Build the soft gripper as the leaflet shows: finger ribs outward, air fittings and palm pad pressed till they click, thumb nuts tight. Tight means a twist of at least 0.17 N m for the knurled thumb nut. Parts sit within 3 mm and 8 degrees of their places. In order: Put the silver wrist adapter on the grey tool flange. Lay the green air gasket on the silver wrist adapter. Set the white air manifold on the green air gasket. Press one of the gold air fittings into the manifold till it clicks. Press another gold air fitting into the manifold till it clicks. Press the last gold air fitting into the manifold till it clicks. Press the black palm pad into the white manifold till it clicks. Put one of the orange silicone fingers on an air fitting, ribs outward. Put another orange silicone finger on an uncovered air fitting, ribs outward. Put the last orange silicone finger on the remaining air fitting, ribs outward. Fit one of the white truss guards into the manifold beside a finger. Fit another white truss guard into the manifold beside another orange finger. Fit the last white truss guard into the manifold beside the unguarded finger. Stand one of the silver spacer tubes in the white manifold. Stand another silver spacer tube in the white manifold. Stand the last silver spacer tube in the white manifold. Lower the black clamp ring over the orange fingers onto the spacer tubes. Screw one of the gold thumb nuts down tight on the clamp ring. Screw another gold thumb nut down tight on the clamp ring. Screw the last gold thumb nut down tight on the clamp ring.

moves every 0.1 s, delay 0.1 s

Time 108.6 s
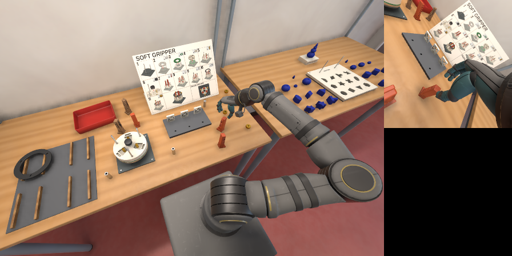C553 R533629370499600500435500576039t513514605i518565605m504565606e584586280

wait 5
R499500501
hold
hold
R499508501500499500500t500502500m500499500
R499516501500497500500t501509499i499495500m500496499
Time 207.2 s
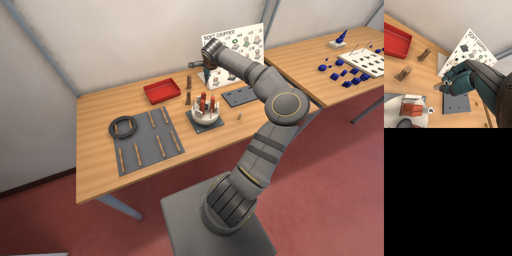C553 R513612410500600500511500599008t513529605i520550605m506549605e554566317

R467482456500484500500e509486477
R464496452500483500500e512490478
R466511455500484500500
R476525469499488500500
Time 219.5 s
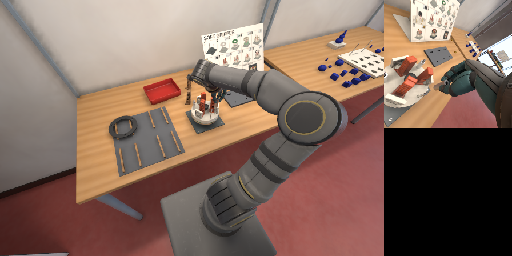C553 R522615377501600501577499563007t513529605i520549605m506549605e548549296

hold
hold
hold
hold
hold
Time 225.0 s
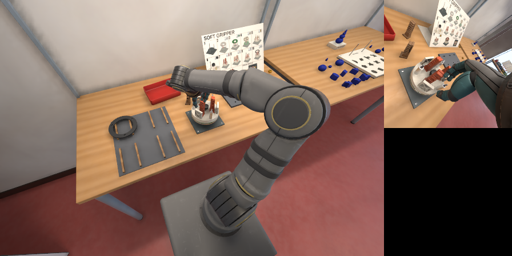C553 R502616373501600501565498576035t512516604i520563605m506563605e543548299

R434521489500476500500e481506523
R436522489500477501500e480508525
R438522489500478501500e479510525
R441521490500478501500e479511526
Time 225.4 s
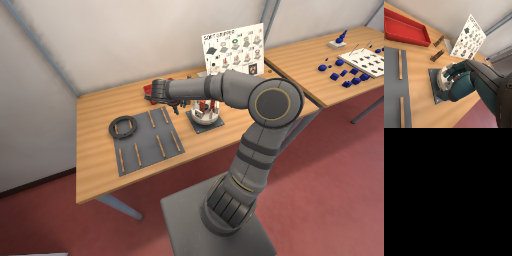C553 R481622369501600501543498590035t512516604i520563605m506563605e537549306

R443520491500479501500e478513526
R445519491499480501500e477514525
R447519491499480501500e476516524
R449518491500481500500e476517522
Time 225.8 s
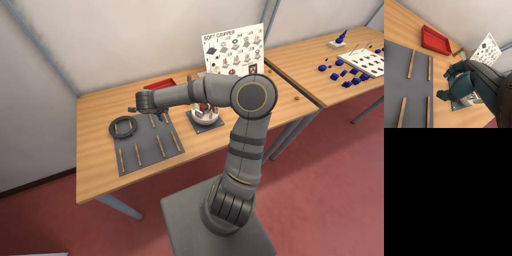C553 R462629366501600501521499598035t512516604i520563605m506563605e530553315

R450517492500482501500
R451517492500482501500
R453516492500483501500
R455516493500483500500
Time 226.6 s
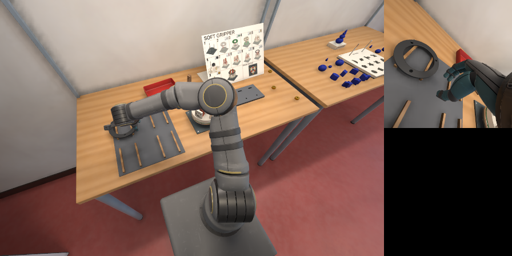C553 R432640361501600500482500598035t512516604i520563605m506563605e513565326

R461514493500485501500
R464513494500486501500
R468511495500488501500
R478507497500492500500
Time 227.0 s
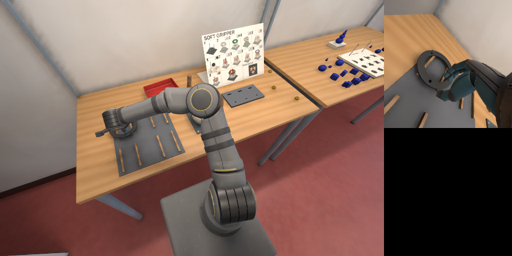C553 R419645359500600500467500594035t512516604i520563605m506563605e505571329

R488504498
hold
hold
hold
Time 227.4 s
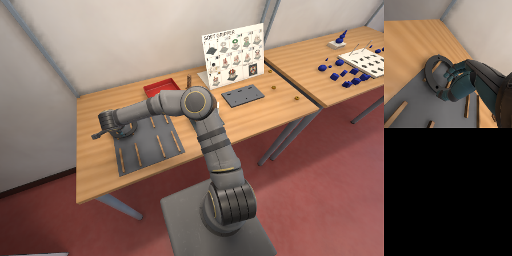C553 R415646358500600500462500592035t512516604i520563605m506563605e501574329

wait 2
R500507501
R500514501500501501500
R500520501
R501521500e496512505
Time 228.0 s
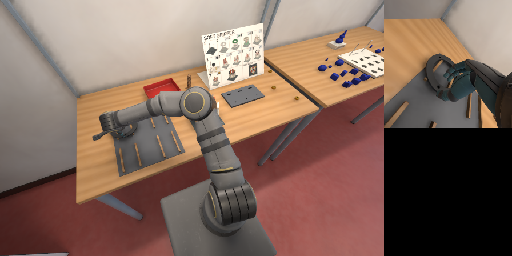C553 R415649358500600500462500593035t512516604i520563605m506563605e501574329

R501518500
R501515500
hold
hold
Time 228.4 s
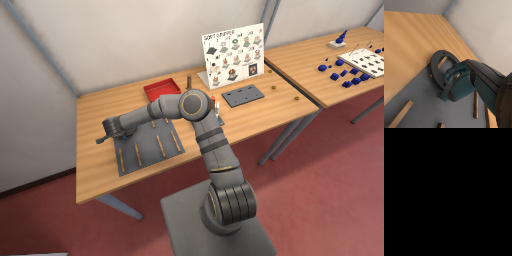C553 R415655358500600500462500593035t512516604i520563605m506563605e500578330

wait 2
R501500501t500503500i500498500m500497500
Rt500506500i500496500m500495500
Ri500496500
Rt500505500i500496500m500495500
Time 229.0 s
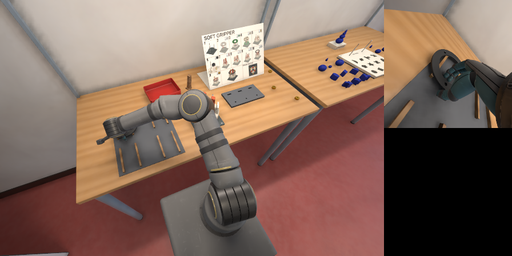C553 R415655358500600500462500593030t513518604i520561605m506561605e500578331

Rt500504500i500496500m500495500
Rt500504500i500496500m500495500
Rt500504500i500496500m500495500
Rt500504500i500496500m500499500
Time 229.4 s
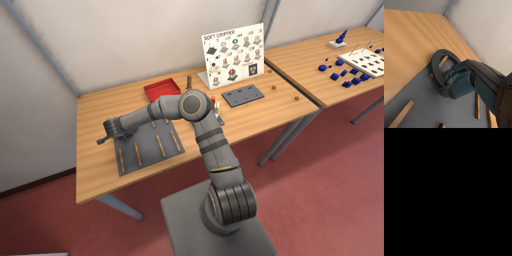C553 R415655358500600500462500593020t513523604i520557605m506555605e500578331

Rt500499500i500496500
Rt500501499i500499500m500498499
Rt500506498i499498499m500496498
Rt501512497i499497499m499494498
Rt501515496i499495499m499493498
Ri499495499
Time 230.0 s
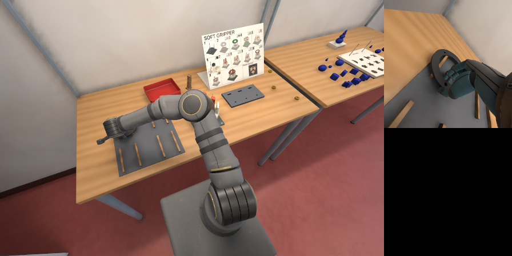C553 R415655358500600500462500593016t513525604i520554605m505554605e500578331

Ri499494498
Rm500492497
hold
Rm500493497
R500497500
R501488500
R503477500
R515467502
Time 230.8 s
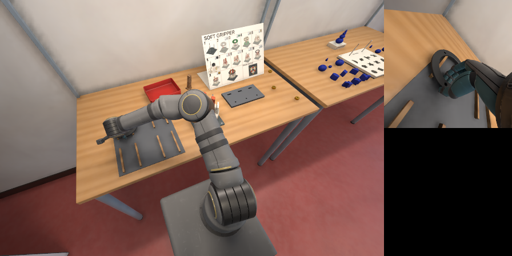C553 R415655358500600500462500593015t513525604i520553605m506553605e500578330

R528461505
R542460507e543470493
R551462509501500500500e550469489
R557464510e554470485
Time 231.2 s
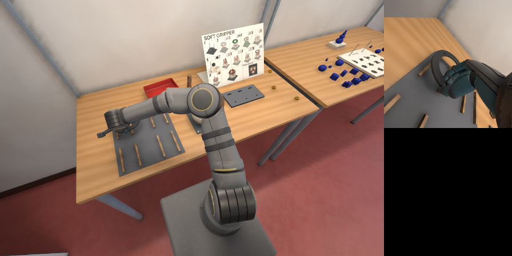C553 R421643359499600500462499593015t513525604i520553605m506553605e508570329

R561466510501500500500e556471479
R563467510e557473474
R564469510501500500500e557478470
R565470511e556483468
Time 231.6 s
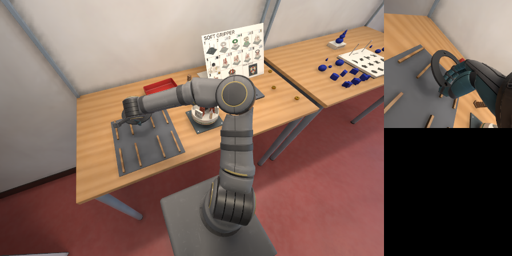C553 R440632363499600502462498593015t513525604i520553605m506553605e526561323

R566472511501499500500e556490468
R567474511e557497468
R567476511501500500500e556505469
R568479512501500500500e555512469
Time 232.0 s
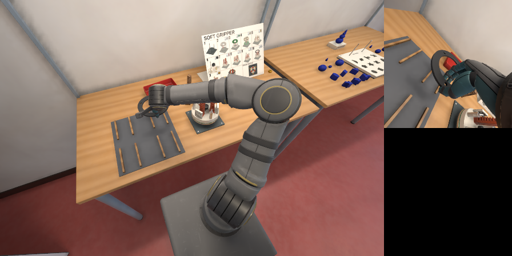C553 R460623366498600503462497592015t513525604i520553605m506553605e544556313

R569481512e553518468
R570484512501500500500e550522468
R570486512501500500500e547525468
R570489512
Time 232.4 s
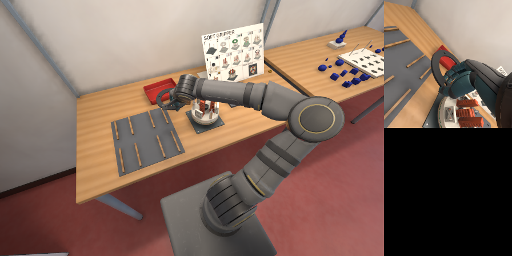C553 R485616370498600504462496592015t513525604i520553605m506553605e565563300

R569491512501500500500
R567495512501499500500
R563500511501500500500
R551511509501500500500
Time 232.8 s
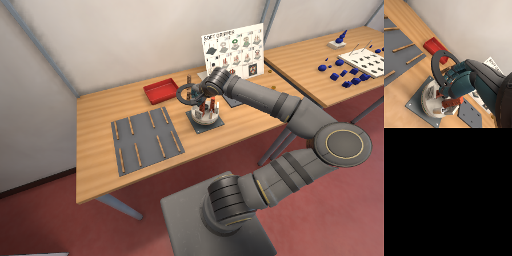C553 R504614373497600505461495592015t513525604i520553605m506553605e574570293

R536521506501500500500e515521486
R520528504
R509529502
R503522501
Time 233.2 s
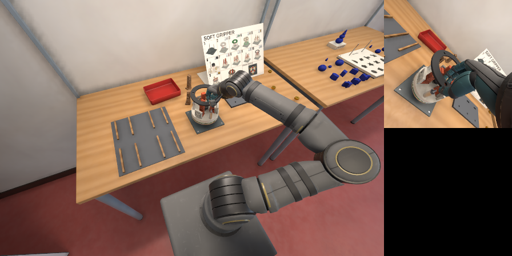C553 R518620376497600506461493592015t513525604i520553605m506553605e579578287

hold
hold
hold
R499500500
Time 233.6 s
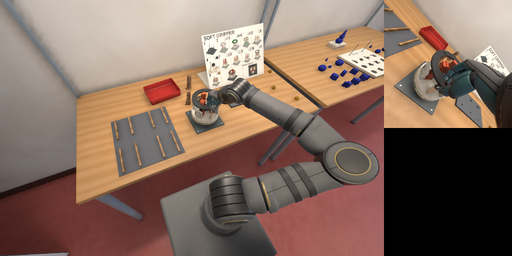C553 R519625376497600506461494592015t513525604i520553605m506553605e580578287

hold
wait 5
R499503500499500499500
R499507500499499498500
R499509500
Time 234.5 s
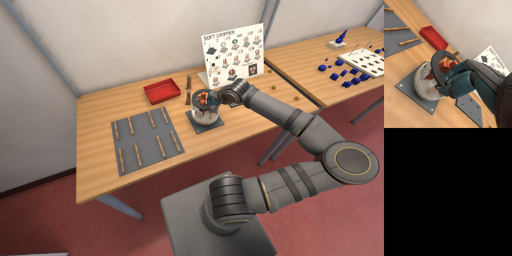C553 R519625375498600505461494592015t513525604i520553605m506553605e580578287

R499510501
R500509501
R500509501
R500509500
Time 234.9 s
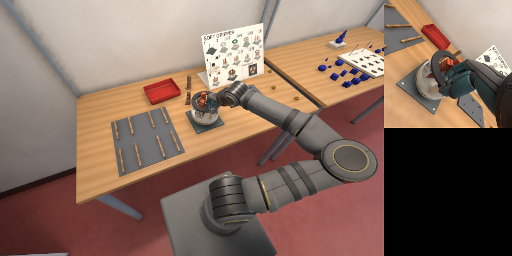C553 R519628375499600505460495592015t513525604i520553605m506553605e579578288

R500509500
hold
hold
hold
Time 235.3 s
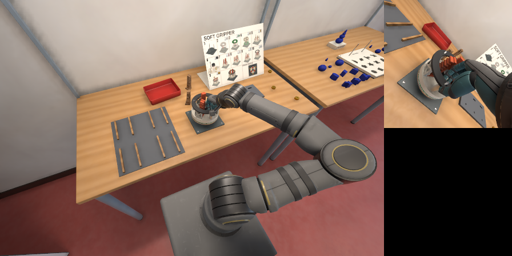C553 R519631375499600505460495592015t513525604i520553605m506553605e580578288

R500501501
hold
hold
hold
Rt500509498i500496499m499494498
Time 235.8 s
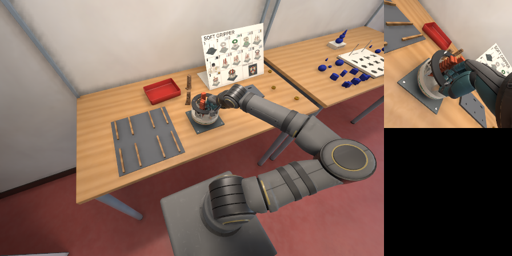C553 R519631375499600505460495592017t513524604i520554605m506554606e580578288

Rt500503499i500499499m500498499
Rt500499500i500501500m500501500
Rt500499500i500501500m500501500
Rt500498500i500502500m500502500
Rt500498500i500503500m500502500
Rt500496500i500504500m500504500
Rt500497500i500502500m500504500
Ri500501500
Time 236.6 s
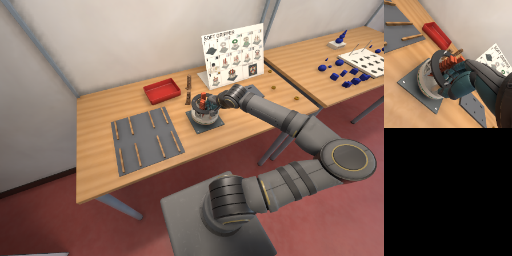C553 R519631376499600505460495592024t512521604i520558605m505557606e580578288

hold
Ri500501500
hold
R499498500
R499490500
R499480500
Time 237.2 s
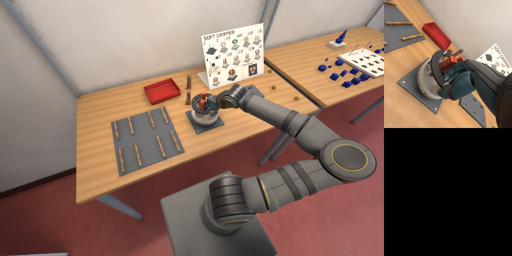C553 R519631375499600505460495592027t512520604i520559605m505560606e580578288

R500472501e499498498
R500467501e499498499
R502462501499499500500
R504459501499497500500
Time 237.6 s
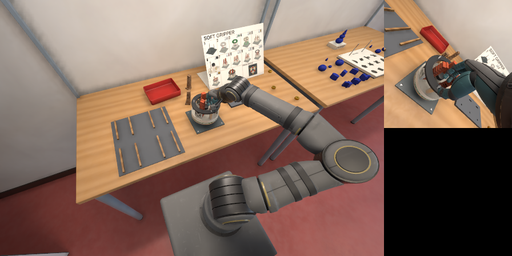C553 R519622375499600505460495592027t512520604i520559605m505560606e579577288

R508460502499495500500
R510466503499494500500
R508477503499495500500
hold
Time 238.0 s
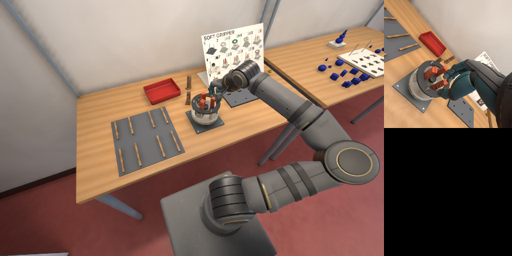C553 R521609376499600504455496589027t512520604i520559605m505560606e579577288

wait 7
R499500501
hold
hold
B501498500
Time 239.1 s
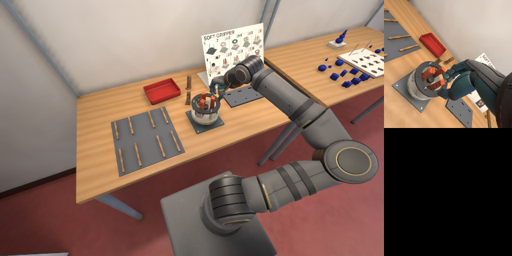C553 R522608376499600503454496589027t512520604i520559605m505560606e579577288

B502493500
B504484500
B507475500
B510466500
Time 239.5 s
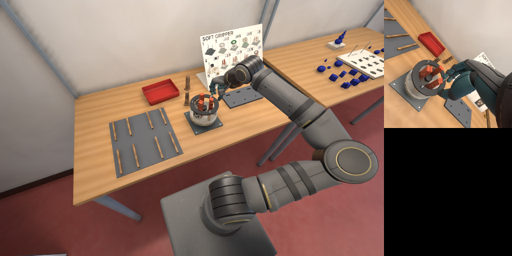C553 R522608376499600504454496589027t512520604i520559605m505560606e579577288

B512458500
B514451501
B516445501
B517439501
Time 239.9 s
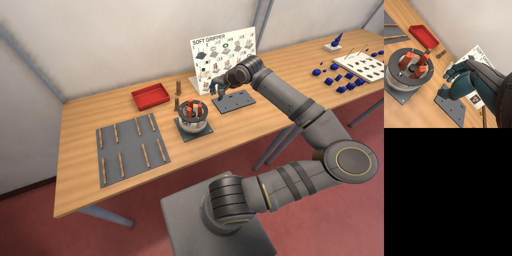C553 R522608376499600503454496589027t512520604i520559605m505560606e579577289

B518435500
B520432500
B520430500
B520428501
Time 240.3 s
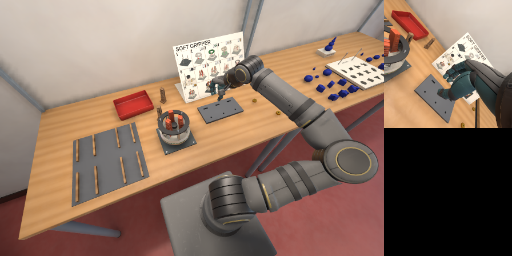C553 R522608376499600503454496589027t512520604i520559605m505560606e576577286

B520429501
B520430501
B519433500
B518436500
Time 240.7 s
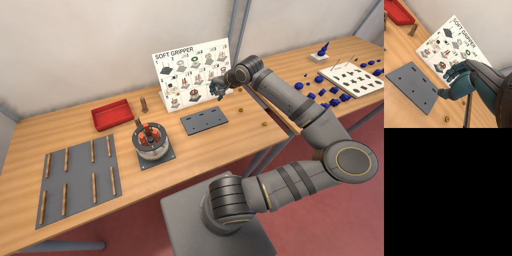C553 R522608376499600503454496589027t512520604i520559605m505560606e576577286

B517441500
B516447501
B514454501
B511461500
